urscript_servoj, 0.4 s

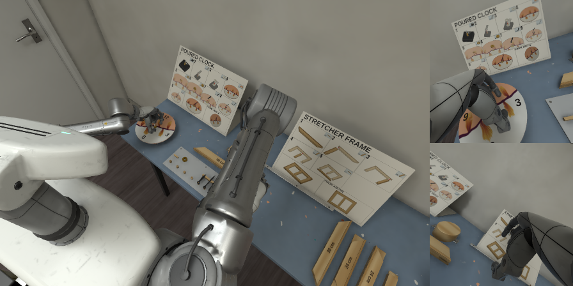R joints 101 17 -147 144 -159 114 -2, 457 -230 192, 52 -9 -85, 84 -11 53, 41, tips 12 11 130, 16 90 132, 6 47 80, -11 44 72. L joints 15 59 -38 115 34 -51 59, 578 311 82, -2 -28 -96, -100 -1 2, 19, tips 16 -26 123, 17 -76 124, 7 -47 80, -11 -44 71. Torso joints 871. Base. Camera 66 -275 1004, 50 27 -82, 47 -88 -1
servoj([1.7621, 0.3036, -2.5571, 2.5106, -2.7769, 1.9900, -0.0388]) # right
rq_move(153) # right
set_thumb([0.012, 0.011, 0.130]) # right
set_index([0.016, 0.090, 0.132]) # right
set_middle([0.006, 0.047, 0.080]) # right
set_ring([-0.011, 0.044, 0.072]) # right
servoj([0.2545, 1.0252, -0.6563, 2.0082, 0.6013, -0.8913, 1.0260]) # left
rq_move(209) # left
set_thumb([0.016, -0.026, 0.123]) # left
set_index([0.017, -0.076, 0.124]) # left
set_middle([0.007, -0.047, 0.080]) # left
set_ring([-0.011, -0.044, 0.071]) # left
set_torso([0.871])
set_base([0.000, 0.000, 0.0000])

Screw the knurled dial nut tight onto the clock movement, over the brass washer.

servoj([1.7624, 0.3034, -2.5564, 2.5098, -2.7763, 1.9894, -0.0394]) # right
rq_move(154) # right
set_index([0.017, 0.090, 0.131]) # right
servoj([0.2438, 0.8065, -0.7300, 2.1019, 0.2179, -1.3095, 1.3572]) # left
rq_move(208) # left
set_base([0.000, 0.000, 0.0004])
